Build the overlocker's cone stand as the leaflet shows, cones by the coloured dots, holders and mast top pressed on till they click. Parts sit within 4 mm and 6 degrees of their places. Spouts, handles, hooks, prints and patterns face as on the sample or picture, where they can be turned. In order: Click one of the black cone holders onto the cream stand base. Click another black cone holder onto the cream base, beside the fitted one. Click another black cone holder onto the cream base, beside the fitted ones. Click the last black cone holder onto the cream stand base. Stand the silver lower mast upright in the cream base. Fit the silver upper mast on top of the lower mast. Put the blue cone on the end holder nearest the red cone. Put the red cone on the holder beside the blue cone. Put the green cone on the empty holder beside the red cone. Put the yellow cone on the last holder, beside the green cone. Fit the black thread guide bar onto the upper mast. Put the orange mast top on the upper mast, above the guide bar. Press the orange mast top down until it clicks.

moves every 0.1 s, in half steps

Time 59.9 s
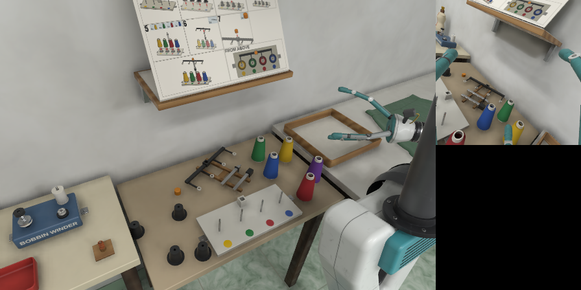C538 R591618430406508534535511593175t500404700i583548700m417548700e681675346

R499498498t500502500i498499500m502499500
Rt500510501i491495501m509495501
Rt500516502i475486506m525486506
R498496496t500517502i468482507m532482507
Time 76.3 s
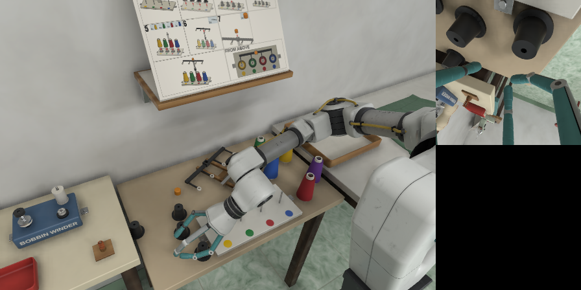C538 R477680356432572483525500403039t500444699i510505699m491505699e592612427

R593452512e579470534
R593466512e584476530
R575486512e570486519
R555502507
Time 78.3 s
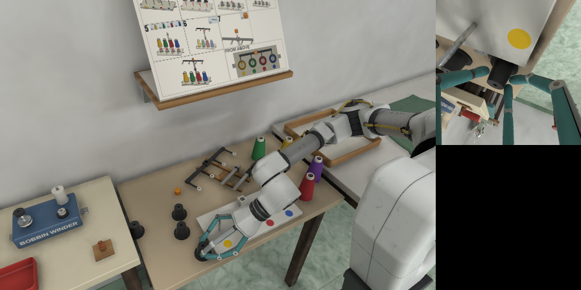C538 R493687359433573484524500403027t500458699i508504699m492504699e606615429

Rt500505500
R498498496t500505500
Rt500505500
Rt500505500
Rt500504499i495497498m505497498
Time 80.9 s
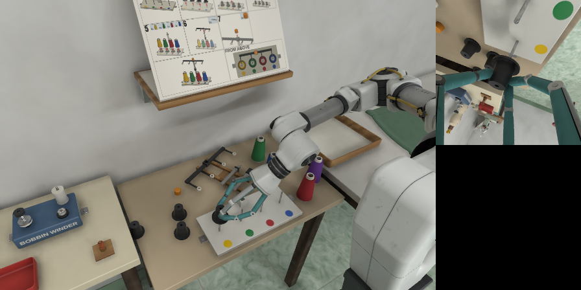C538 R506667377434573484524500403017t500466699i504504698m496503698e624593438

R498512496499498498500
R498516496
R498518496
R498522496e503510496
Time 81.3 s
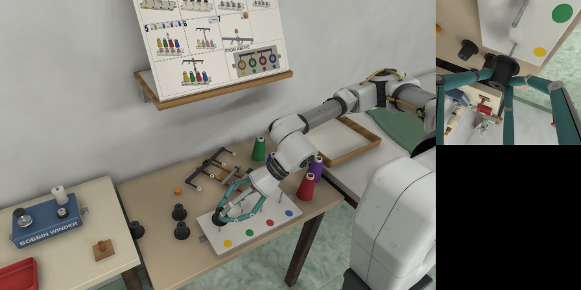C538 R505669377435574483525499403017t500466699i504504698m496503698e624594438

R498528496e503512496
R499532498e504514496
R499534498e504518496
R499530498e504516496
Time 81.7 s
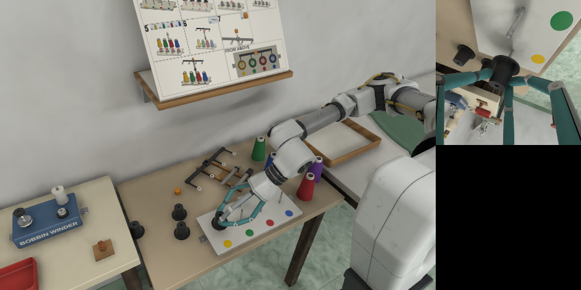C538 R505675377435574483525499403017t500466699i504504698m496503698e624597437

R500524496e504516496
Re504506498
hold
hold
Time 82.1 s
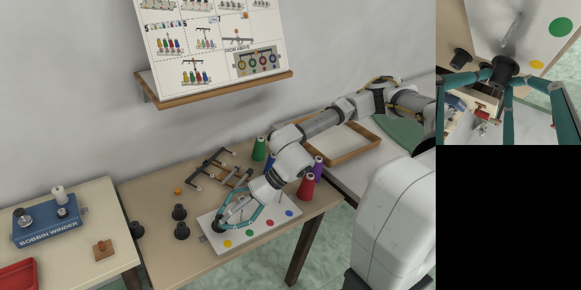C538 R505678377434573483525500403017t500466699i504503698m495503698e624599437

R499502498
hold
R499504498t500517496i481488490m521488489
R499508498t500530492i467479480m535480479
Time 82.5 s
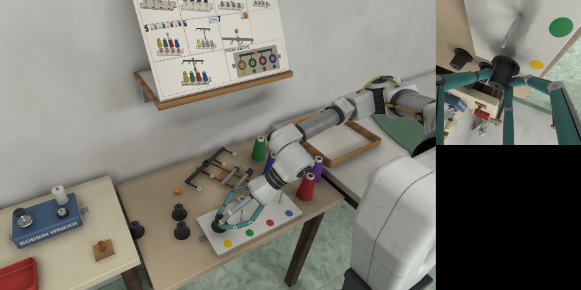C538 R505678377434573483525500403017t500466699i504504698m495503698e624599437

R501514497t500540487i457474470m545474469
R501524497t500540486i457473469
R501534497
R500538496t500539487i457472469m545473469e502518495
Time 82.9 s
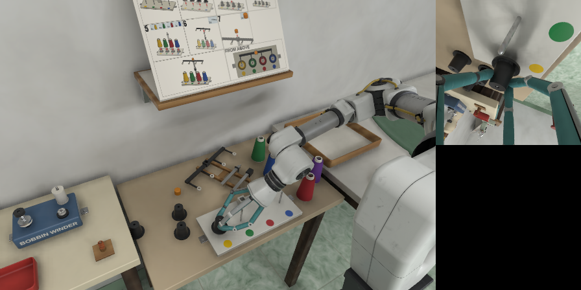C538 R505680377434573483525500403016t500468697i502504697m495503698e624601436

R500544496e497518495
R500550496e499520494
R500542496e502518495
R500530496e503512496
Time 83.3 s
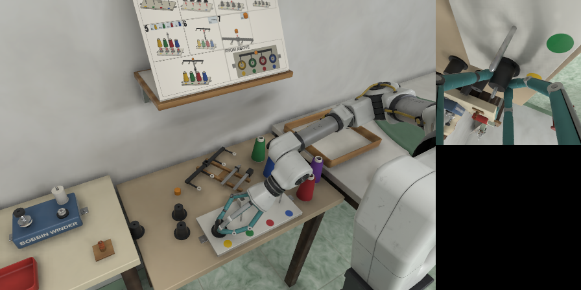C538 R505685377433573483525500403016t500468697i500504697m494503698e624604435

R500526496i459473471e499508498
R498520496t500540487i460473471e500504500
R498514496e498498501
R500512496e498498501
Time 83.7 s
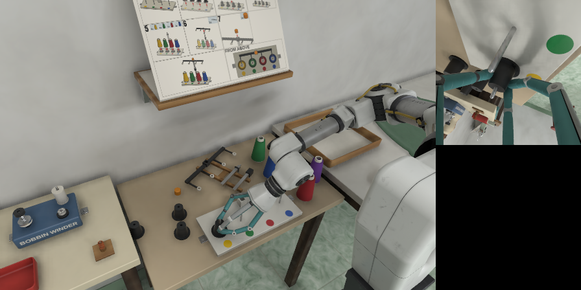C538 R505685377433572483525501403016t500468697i500504697m494503698e624604435

Re500498500
hold
hold
R500514496t500478501i513504503m492505501
Rt500474502
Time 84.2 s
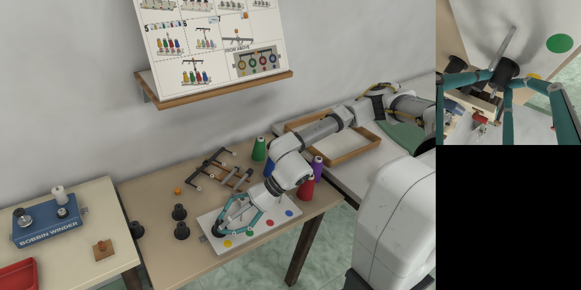C538 R505685377434573483525500403017t500465697i501503697m494502698e624604435

Rt500474501
Rt500486499i511504502
Rt500503499i510503501
Rt500508500i512503502
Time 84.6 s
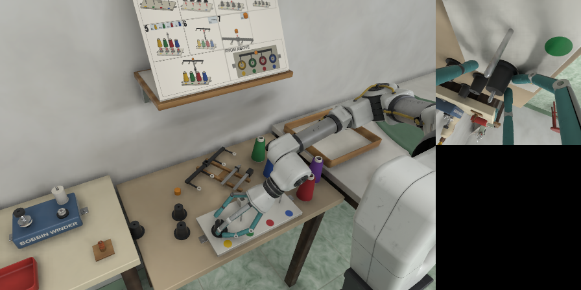C538 R505687377434573483525499403046t500440698i511507699m487507699e623604435

Rt500509500i513503503
Ri514503504
Ri515503505
hold
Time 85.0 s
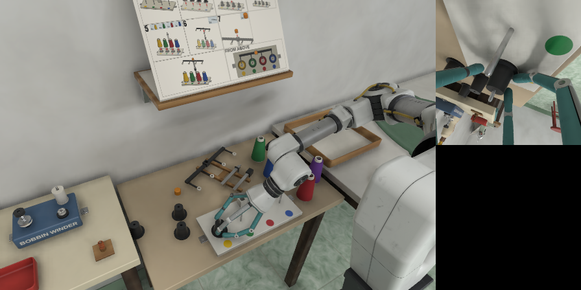C538 R505686377434573483525499403042t500449698i513508699m487507699e623604435

R502502499500500500500
hold
hold
R504492500
